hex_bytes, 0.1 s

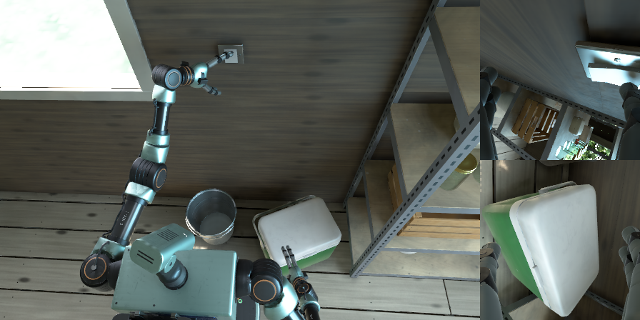R 119 1614 444, -23 67 71, -10 -74 67, 126, tips 0 -75 146, 12 74 147, -12 74 146. L -116 905 920, 66 52 54, 41 -86 32, 126, tips 0 75 145, 12 -74 147, -12 -74 147. Camera 2055, -5 85 52, 100 6 0

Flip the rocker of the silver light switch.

8027FD7F98008008000008008008008008008008008008008007FD7FC800800800000800800800800800800800800800
